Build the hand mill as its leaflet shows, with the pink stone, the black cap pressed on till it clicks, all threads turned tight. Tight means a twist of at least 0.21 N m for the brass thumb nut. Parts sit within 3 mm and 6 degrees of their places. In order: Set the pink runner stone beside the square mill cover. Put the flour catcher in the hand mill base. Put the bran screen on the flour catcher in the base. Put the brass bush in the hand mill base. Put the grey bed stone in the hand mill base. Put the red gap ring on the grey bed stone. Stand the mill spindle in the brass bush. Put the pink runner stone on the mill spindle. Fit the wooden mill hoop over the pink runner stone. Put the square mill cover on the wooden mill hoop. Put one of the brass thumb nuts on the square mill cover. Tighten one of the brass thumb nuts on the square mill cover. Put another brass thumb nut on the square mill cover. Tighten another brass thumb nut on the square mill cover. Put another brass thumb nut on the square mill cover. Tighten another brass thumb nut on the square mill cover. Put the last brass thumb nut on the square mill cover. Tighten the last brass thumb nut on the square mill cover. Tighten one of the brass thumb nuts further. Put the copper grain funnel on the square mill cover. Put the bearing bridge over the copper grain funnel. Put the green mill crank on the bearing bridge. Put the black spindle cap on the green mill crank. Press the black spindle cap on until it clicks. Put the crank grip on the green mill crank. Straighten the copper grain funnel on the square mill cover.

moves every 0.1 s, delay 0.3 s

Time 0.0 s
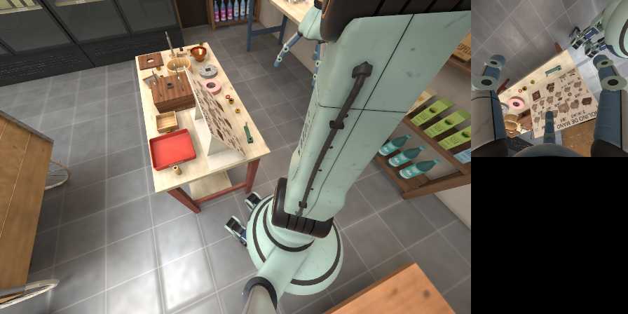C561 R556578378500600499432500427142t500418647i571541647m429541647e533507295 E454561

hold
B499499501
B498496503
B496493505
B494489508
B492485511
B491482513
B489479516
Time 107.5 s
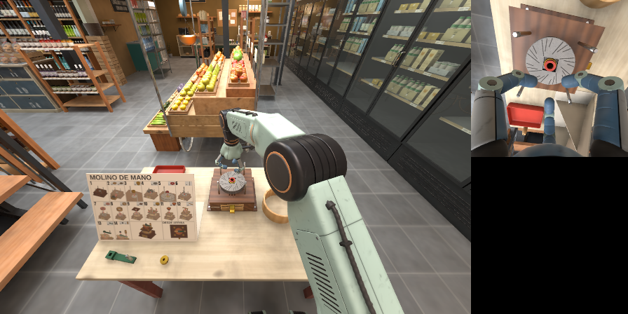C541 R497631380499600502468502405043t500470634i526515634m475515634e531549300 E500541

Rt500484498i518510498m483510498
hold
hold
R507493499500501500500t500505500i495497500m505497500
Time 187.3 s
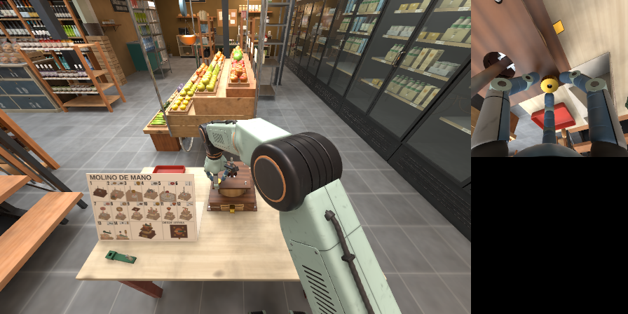C541 R482636364500600500422499437038t500473646i524513646m477513646e525544294 E500541

R500500500500444500500
R500500500500448500500
R500500500500468500500
R500500500500489500500
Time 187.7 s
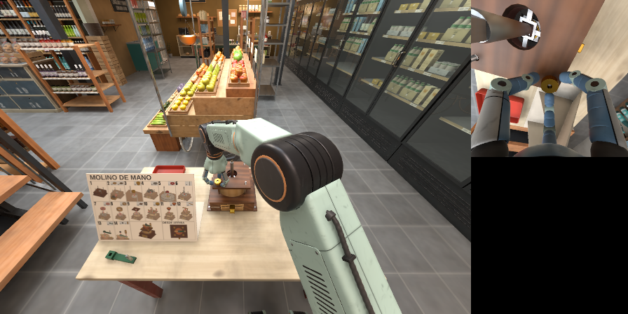C541 R482636364500600500494500400038t500473646i524513646m477513646e525544294 E500541

hold
hold
Rt500504500i496498500m504498500
hold
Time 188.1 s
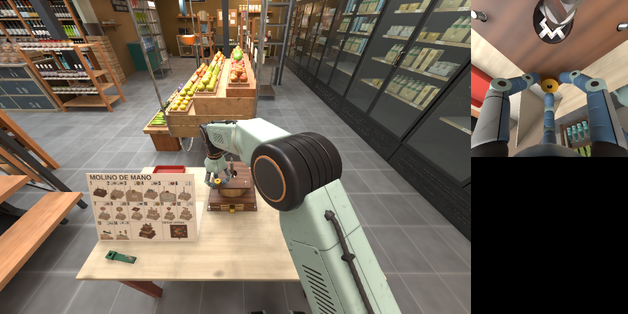C541 R482637364500600499533500406038t500473646i524513646m477513646e525545294 E500541

R500500500500501500500t500504500i496498500
R500500500500505500500t500504500i496498500m504498500
R500500500500523500500t500504500i496498500m504498500
R500500500500543500500t500502500i499499500m502499500
R500500500500552500500t500508497i489494495m511494495
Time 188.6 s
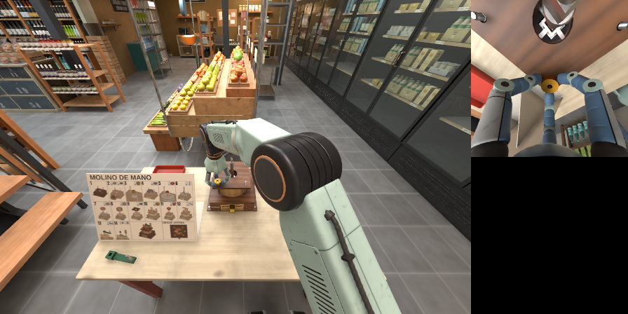C541 R482637364500600499531500405030t500477646i520511646m480511646e525545294 E500541

R500500500500555500500t500519489i475486483m524486484
R500500500500556500500t500527484i465482474m533480474
R499499500500556500500t500524486i468484477m530481477
R499498500500556500500t500524486i467485476m531480476
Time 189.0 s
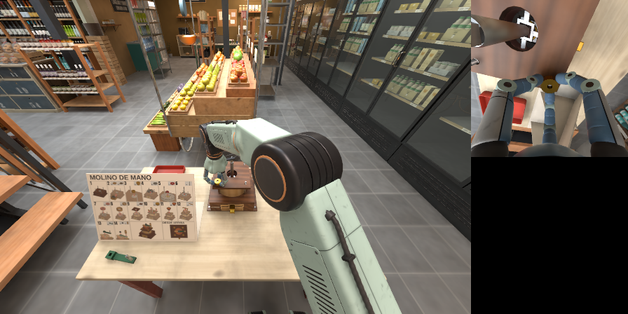C541 R482637364500600500469500405024t500481646i518509646m483511646e525544294 E500541

R499499500500555500500t500524485i466486475m531480475
R499499501500555500500
R499498501500556501500m530479475
R499498501500555501500
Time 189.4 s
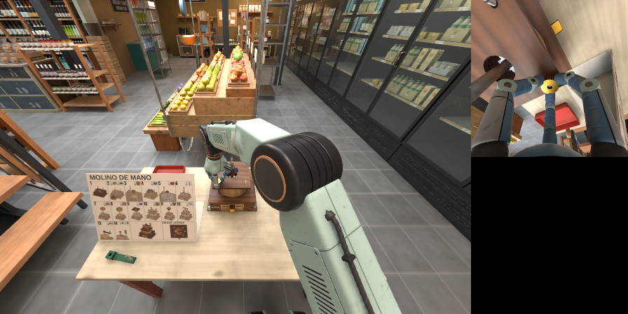C541 R482637364500600500409500460021t500482645i518507645m484511645e525544294 E500541

R499498501500555500500t500525485i464486474m531479474
R499498501500556500500
R500498501500556501500
R500498501500556501500
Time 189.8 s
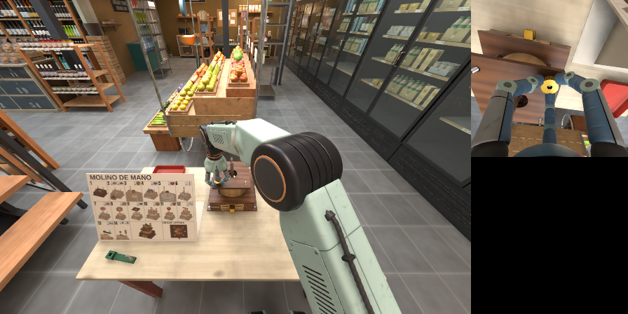C541 R482637364500600500409500541021t500482645i517507645m484510645e525544294 E500541

R500498501500555500500
R500498501500555500500i465487475m532479474
R500498501500556500500
R501498501500555501500
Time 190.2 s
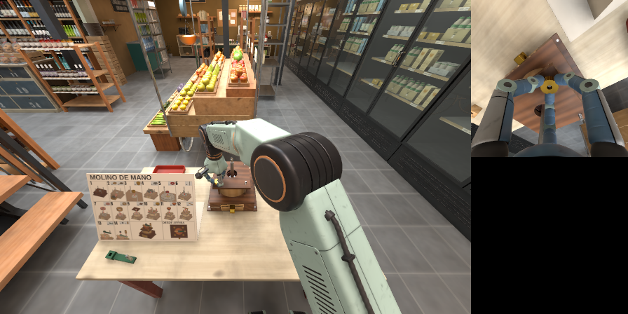C541 R481637364500600500469500595021t500482645i517507645m483510645e525544294 E500541

R501499501500556501500
R501499500500556500500
R501498500500555500500
R501498500500555500500
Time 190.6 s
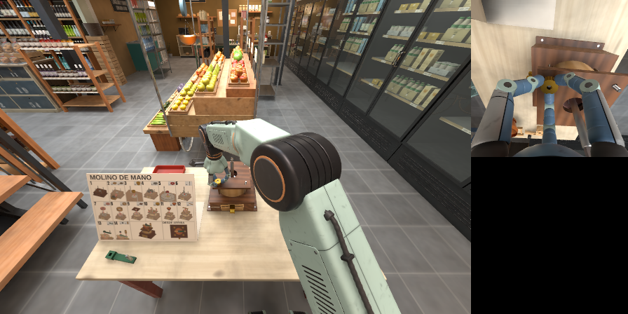C541 R481637364500600500550501586021t500482645i516508645m483509645e525545294 E500541

R501499500500555500500
R501499500500555500500
R500498499500555500500t500524485i466487475m532480474
R500498499500556500500
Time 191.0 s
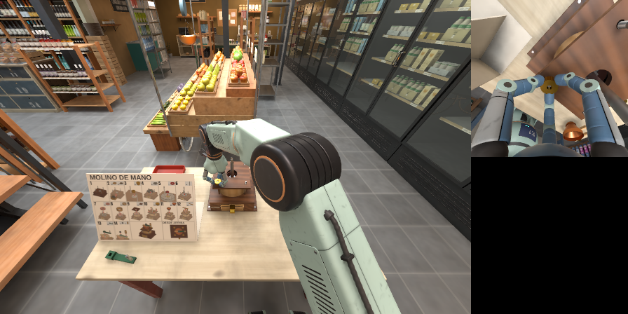C541 R481637364500600500598500520021t500482645i516508645m483509645e525545294 E500541

R500498499500551500500
R500498499500531500500t500525485m533480473
R500498499500512500500i466486474m534480472
hold
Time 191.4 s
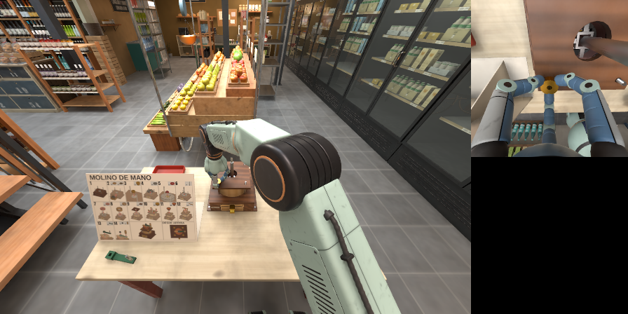C541 R482637364500600500581500442021t500482645i516509645m482509645e525545294 E500541

hold
Rt500519489i473488482m527484481
Rt500507497i490496495m510494495
Rt500499500i501500500m499500500
Rt500497500i503502500m498501500
R499499499t500496500i504502500m496502500
Rt500492500i506504500m495504500
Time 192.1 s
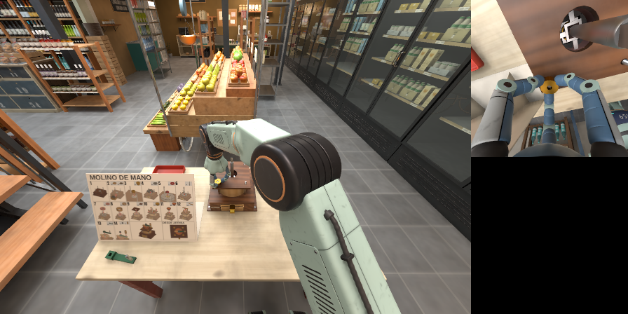C541 R482637364500600499568500427022t500482645i516509645m482509646e525545294 E500541

Rt500492501i507505501
Rt500495501i505503501
Ri502501501
hold
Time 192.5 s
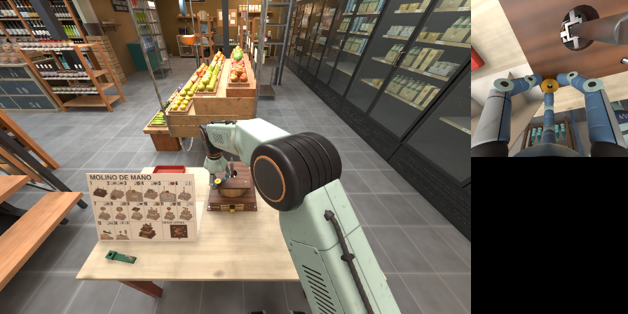C541 R481637364500600500568500427032t500476645i521511646m478512646e525545294 E500541

hold
R500488500
R500474500
R500461500500499500500
R501453500500498500500
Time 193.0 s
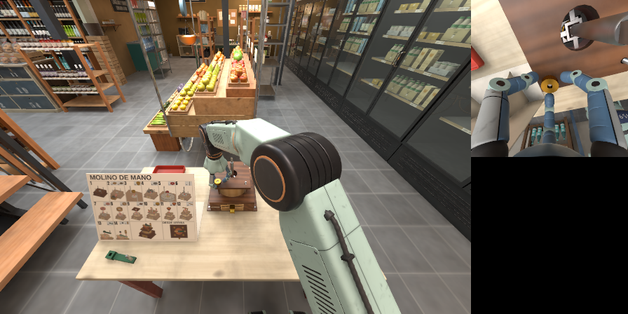C541 R481637364500600500569500427041t500471646i525514647m475514646e525545294 E500541

R500451500500497500500
R500454500500496500500
R500465500500497500500
R500476500
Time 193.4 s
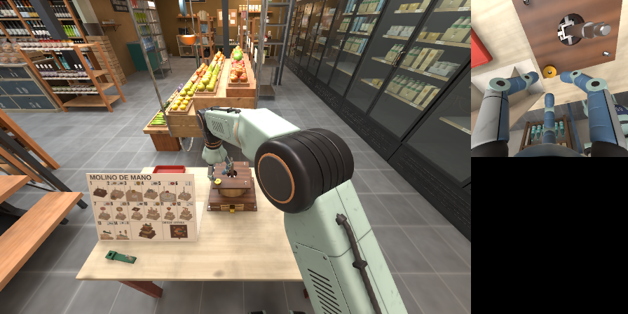C541 R482621364500600500570500428041t500471646i525514647m475514646e526541291 E500541

R500488500
R500496500
R500500500500499500500
hold
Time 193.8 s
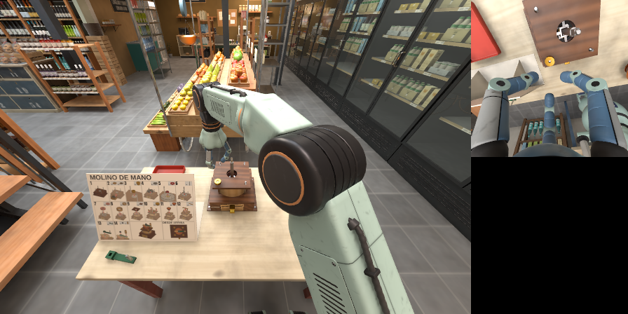C541 R481605364499600500572500431041t500471646i525514647m475514646e527538289 E500541

hold
B500501500
B502504500
B504510500
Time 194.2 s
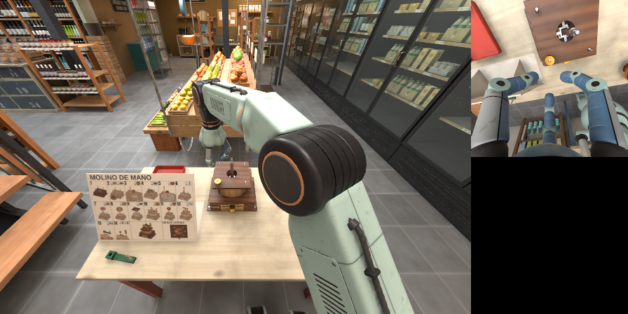C541 R482604364499600500573500432041t500471646i525514647m475514646e527538289 E500541

B507517500
B509524500
B511529499
B512532499
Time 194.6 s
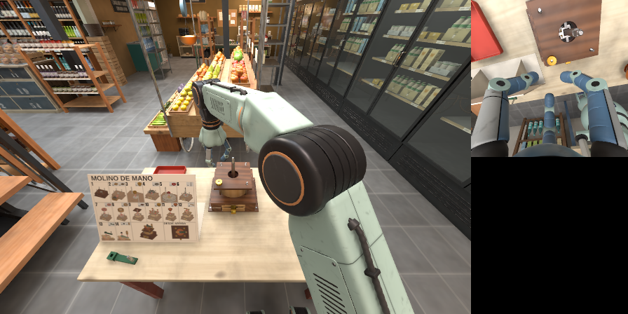C541 R481604364499600500573501432041t500471646i525514647m475514646e527539289 E500541

B512533500
B512532500
B511530499
B510526499
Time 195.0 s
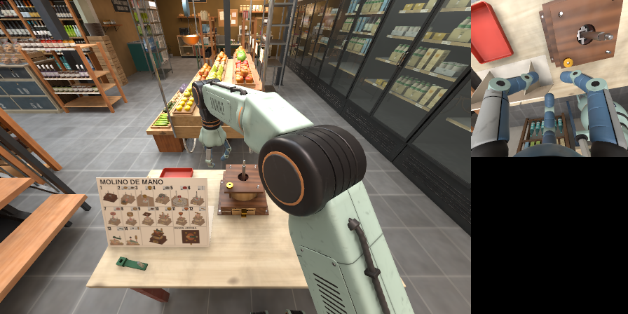C541 R481604364499600500573500432041t500471646i525514647m475514646e529538289 E500541

B508521500
B506514500
B503507500
hold
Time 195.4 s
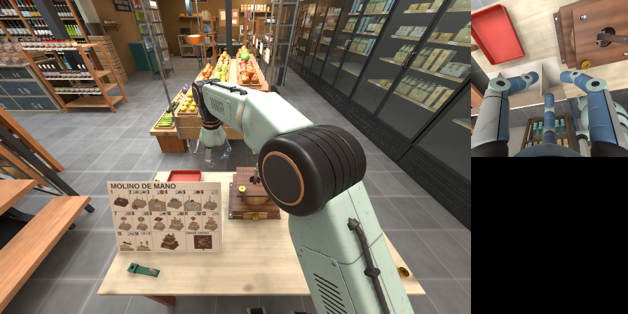C541 R482604364500600500573500432041t500471646i525514647m475514646e529538289 E500541

hold
hold
hold
R502500501t500498501i502501500m498501501
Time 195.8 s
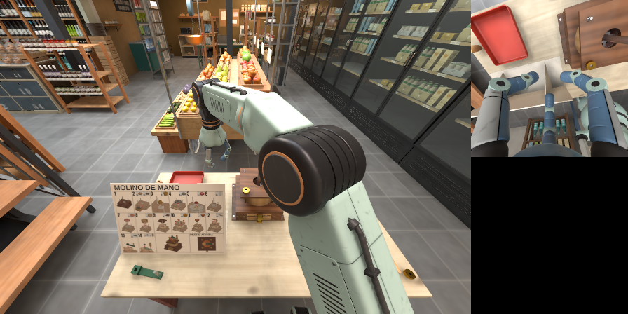C541 R482604364500600500573500432041t500471646i525514647m475514646e527539289 E500541

R512500502500499500500t500496501i503502500m496502501
R525500503500497500500t500496500i503502500
R539500505500495500500
R549501506500494500500m499501500
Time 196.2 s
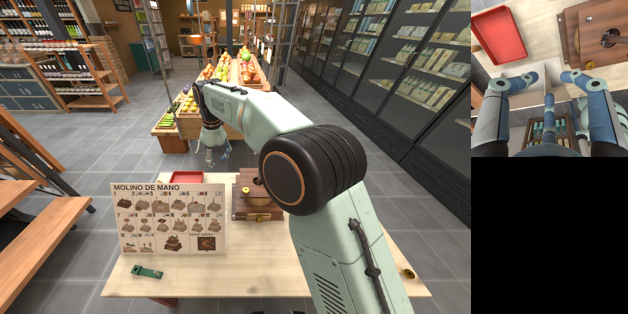C541 R483604364500600500573500432043t500470647i526515647m475515646e527538289 E500541

R552501507500493500500
R553501507500491499500
R553500507500490499500
R554500506500490499500
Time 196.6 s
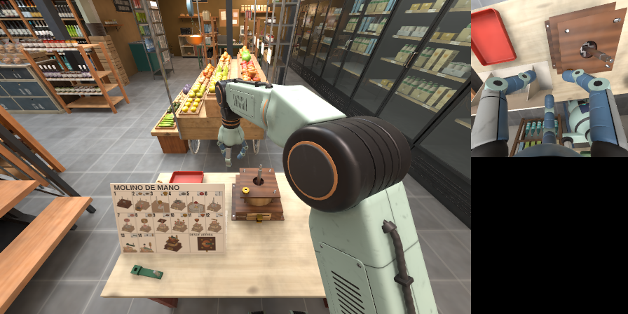C541 R500605367499600500578501438049t500467646i528516647m472516647e535534288 E500541

R554501506500490500500
R553501507500489500500
R552505507500489499500
R552511507500489499500
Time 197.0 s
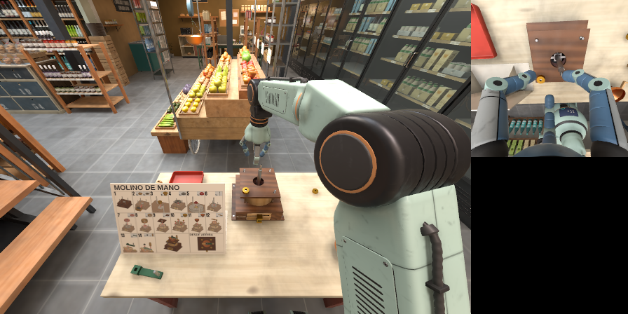C541 R524605370499600500587500450049t500467646i528516647m472516647e544531286 E500541

R547520507500490499500
R543529506500491499500
R541534505500491499500
R540536505501491499500
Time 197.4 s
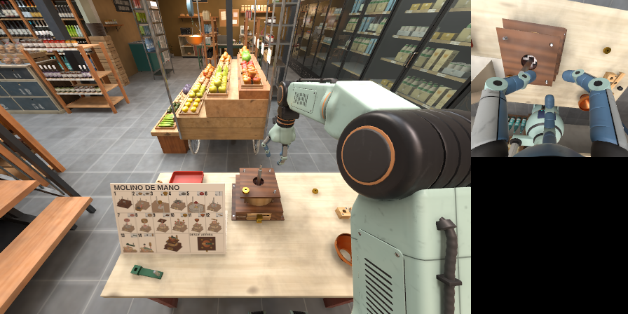C541 R546608374499600500594501465049t500467646i528516647m472516647e552531288 E500541

R540536506501492500500
R540535505500493500500
R540536505500492499500
R540536506501492499500
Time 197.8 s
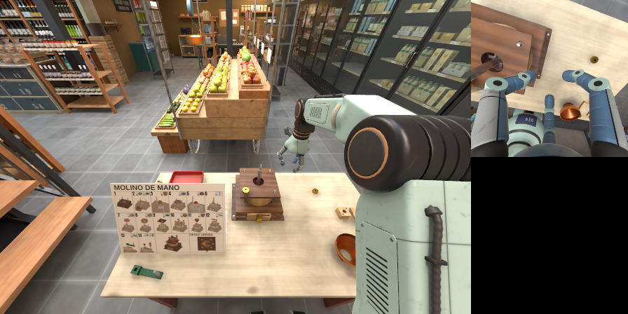C541 R564623376500600500598500478049t500467646i528516647m472516647e559535292 E500541

R539536506501493499500
R539535505500494500500
R540536505500494500500
R540536505501494499500
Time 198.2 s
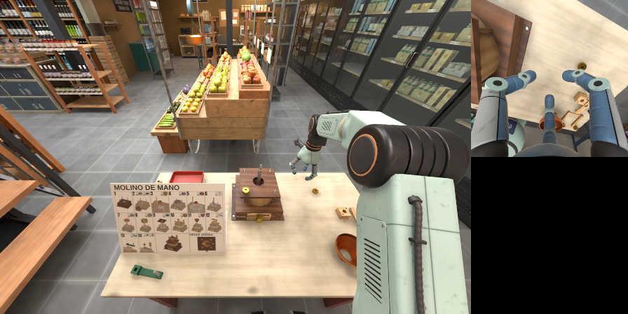C541 R582639379500600500599500489049t500467646i528516647m472517647e566542299 E500541

R537533505501495499500
R534530504500496500500
R527525503500497500500
R519518503
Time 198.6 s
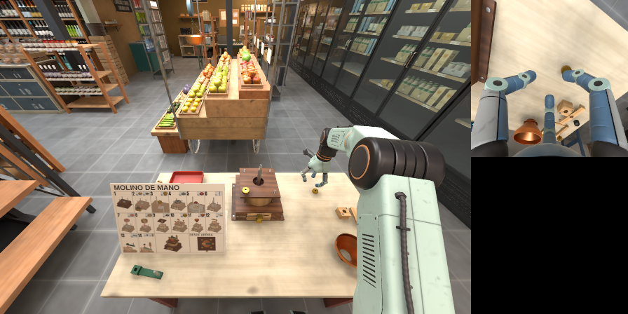C541 R599655381500600500600500498049t500467646i528516647m472517647e575553305 E500541

R510509502501499499500
hold
hold
hold
